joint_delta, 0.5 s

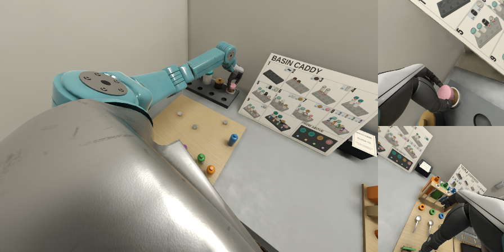R joints 26 57 0 124 53 -92 27, 461 -371 201, 1 0 -100, 100 0 1, 96, tips 15 -12 123, 21 106 124, 4 106 125. L joints 58 38 -30 58 48 -61 -1, 652 417 78, -1 -1 -100, -100 2 1, 22, tips 15 -22 125, 15 -72 125, 7 -45 63. Torso joints 313. Base. Camera 107 59 537, 32 47 -82, 83 -56 0

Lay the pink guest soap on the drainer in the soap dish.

L497490496478487525498484t501491498i501508498m500500500
